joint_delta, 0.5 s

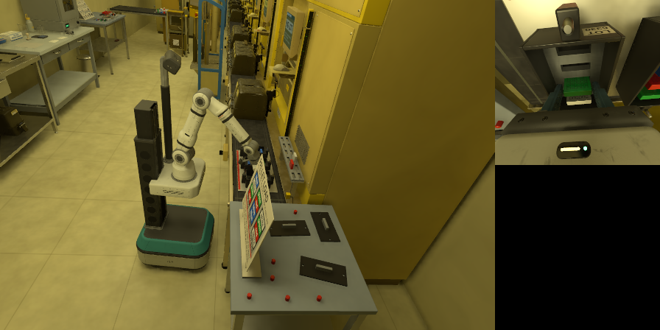R joints 13 12 122 16 26 -32, 546 -79 18, 36 5 -93, -10 99 1, 57. Torso joints 304. Base. Camera 417 -1481 1048, 2 83 -56, 99 4 10

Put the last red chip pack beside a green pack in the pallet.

R491454410445630573504 B500500500
